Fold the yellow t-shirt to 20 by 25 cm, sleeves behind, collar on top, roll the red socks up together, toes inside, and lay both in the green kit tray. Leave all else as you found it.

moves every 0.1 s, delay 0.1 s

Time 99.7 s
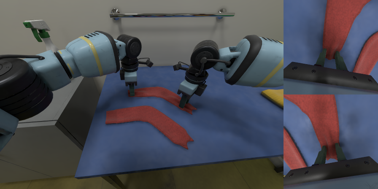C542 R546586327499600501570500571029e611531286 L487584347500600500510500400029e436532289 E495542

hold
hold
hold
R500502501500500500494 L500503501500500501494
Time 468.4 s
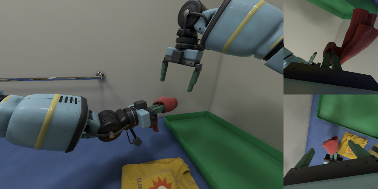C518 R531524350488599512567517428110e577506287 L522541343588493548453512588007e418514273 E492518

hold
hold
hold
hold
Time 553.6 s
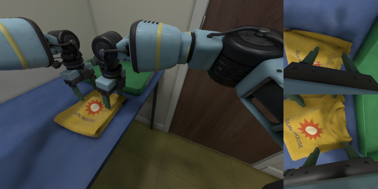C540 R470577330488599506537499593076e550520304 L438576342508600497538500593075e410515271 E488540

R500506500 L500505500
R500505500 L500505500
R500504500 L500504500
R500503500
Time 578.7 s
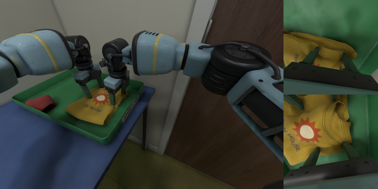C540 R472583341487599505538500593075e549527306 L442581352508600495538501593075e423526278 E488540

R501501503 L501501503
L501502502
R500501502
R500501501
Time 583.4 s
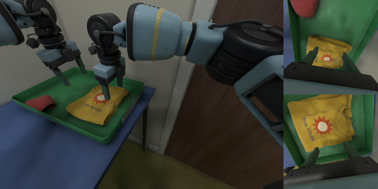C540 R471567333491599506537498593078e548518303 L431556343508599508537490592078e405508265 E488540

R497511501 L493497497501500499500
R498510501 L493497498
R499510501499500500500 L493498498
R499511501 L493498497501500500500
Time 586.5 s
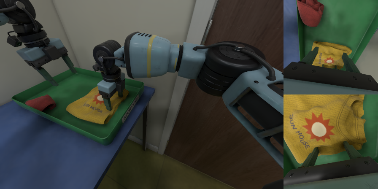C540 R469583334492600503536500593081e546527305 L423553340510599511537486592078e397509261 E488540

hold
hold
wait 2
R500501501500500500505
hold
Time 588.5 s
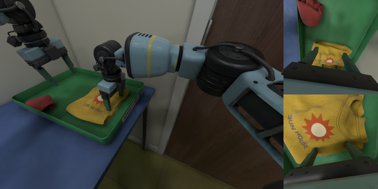C540 R469584335492600503536500593090e546527305 L423553340510599511537486592078e397509261 E488540

R500502501
hold
R500502501500500500504
hold
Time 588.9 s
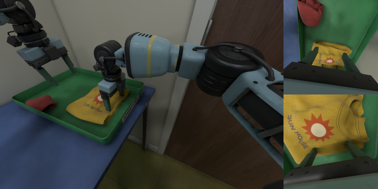C540 R469584335492600503536500593098e546527305 L423553340510599511537486592078e397509261 E488540

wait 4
R500499500
R500498501
R500497501
R500495500
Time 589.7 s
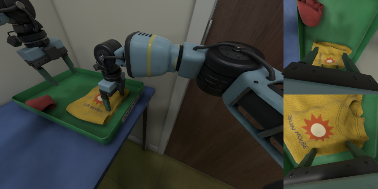C540 R469583335492600503536500593099e546527305 L423553340510599511537486592078e397509261 E488540

R500493500
R500492500
R500491500
R500489500
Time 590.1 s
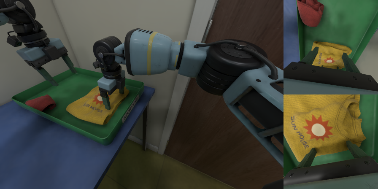C540 R470580335492600503536500593099e546526305 L423553340510599511537486592078e397509261 E488540

R500488500
R500487499501500500500
R500487499
R501487499502500500500
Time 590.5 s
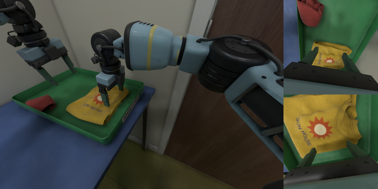C540 R470575335492600504536499593099e545524304 L423553340510599511537486592078e397509261 E488540

R501486498502501501500
R501485497502501501500
R501485496
R501485496501500501500
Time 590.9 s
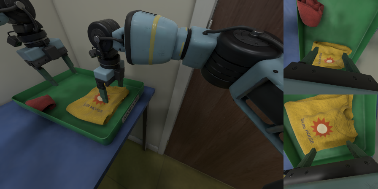C540 R470569334491599507537497593099e547520304 L423553340510599511537486592078e397509261 E488540

R502485495502500501500
R502486495502501501500
R502486495
R502487495501500500500
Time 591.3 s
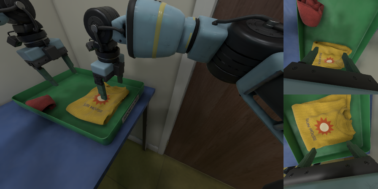C540 R470563332489599509538495592099e549516303 L423553340510599511537486592078e397509261 E488540

R501489495501500500500
R501490496501500501500
R501491497501500501500
R501493497
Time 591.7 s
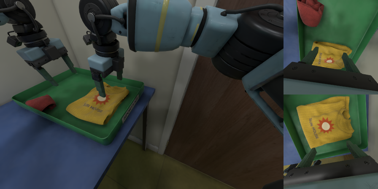C540 R471558330489599511538494592099e550514302 L423553340510599511537486592078e397509261 E488540

hold
hold
hold
R500500498500501500500 L499499498
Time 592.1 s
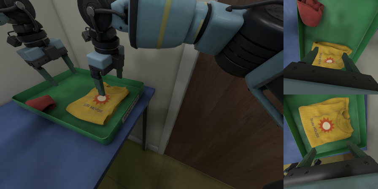C540 R471556330488599511538494592099e551513302 L423553340510599511537486592078e397509261 E488540

R499499495 L499499495500501500503
R499498493 L498499493
R498499491500501500500 L498500491500501500500
R498499490 L497499490500501500500
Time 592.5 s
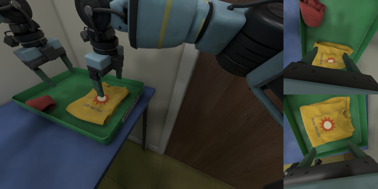C540 R471556327488599511539494592099e551512302 L422553338510599511538486592081e395509259 E488540

R498498488500501500503 L496499488500501501503e489502493
R497498486500501499500 L496499486500502501500e486506491
R497498485500502499500 L495499484e484509491
R497498484499502500500 L495499483499502500500
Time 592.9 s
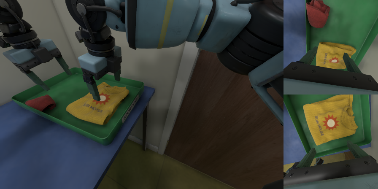C540 R470555322489599512541493591102e551511301 L420552332509599511540486591084e390510255 E488540

R497497483499502500500 L495498483499503501505
R497497482500502499500 L495498482500503501500e487502488
R496497481500502499500 L494498481500502501500e485507487
R496497481499502500500e499493496 L493499480500502501500
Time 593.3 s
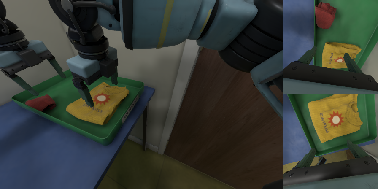C540 R468554314490599512544494590102e550509300 L418552325508599510543487589089e384512250 E488540

R497498481499502500503 L494498479500503501505
R497497480500502499500 L495497479500503500500e487505487
R496497479500502499500 L494498479499503500503e487509488
R495497479499502500500 L493499479499502501500e488507487
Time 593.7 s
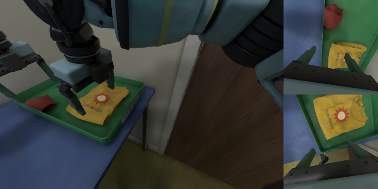C540 R467552306491599512546494588105e549506298 L416551316508599510547487588097e378514244 E488540

R496497480499503500500e495499498 L494498479500502501503e488505485
R497497480e493499498 L495497479500503501500
R496497480500502499500e493498497 L494497480500503501500
R496497480500502499500 L494498480500503501500
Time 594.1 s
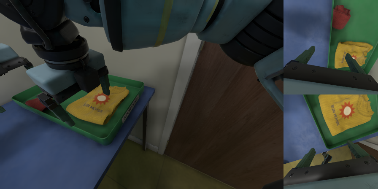C540 R465551297492599511549494587105e546504297 L413550307506599510550488586100e373516238 E488540

R496497481500502500503e493500498 L494499480499502501504
R497498482499502500500 L494498481499502500500
R497498482499502500500 L495498483500502500500
R497497483500502500500 L495498484500502501500
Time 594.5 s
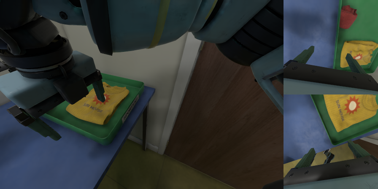C540 R464550289492599511552495585108e543504296 L410549299506599510553489584104e369517231 E488540

R497498484500502499500 L496498484500502501504
R497499486 L496499486500502500500
R497498488499501500500e493502499 L496499487499502500500
R498498490500501500500e495503500 L496499489499502501500
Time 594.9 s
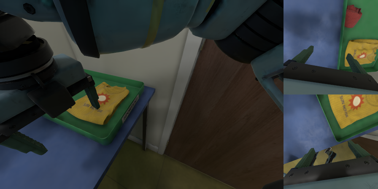C540 R462549282493599511554494584108e541502294 L409549292505599510556489582108e366519226 E488540

R499499491500501500500 L498499491
R499499492 L498499492e497505496
R499499494 L498499494e497507498
R499500497500501500500 L499500497500501500500
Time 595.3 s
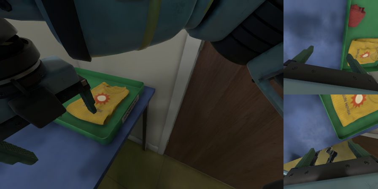C540 R462548279493599511555494583108e539503294 L408548288505599509557490582108e365520223 E488540

hold
hold
hold
hold
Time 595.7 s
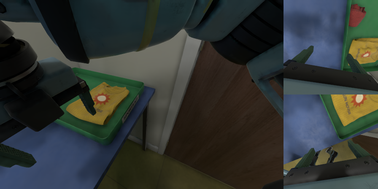C540 R462549278494599511556494583108e538502293 L407548288505599509558490581108e365522223 E488540

hold
hold
hold
hold
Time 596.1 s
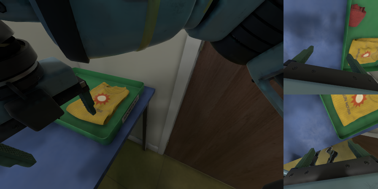C540 R462549278494599511556494583108e539502293 L407548288505599509558490581108e365522223 E488540

hold
hold
hold
hold
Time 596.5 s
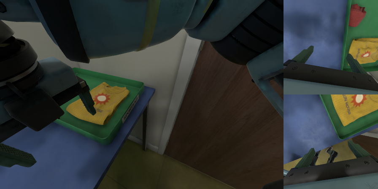C540 R462549278494599511556494583108e539502293 L407548288505599509558490581108e365522223 E488540

done
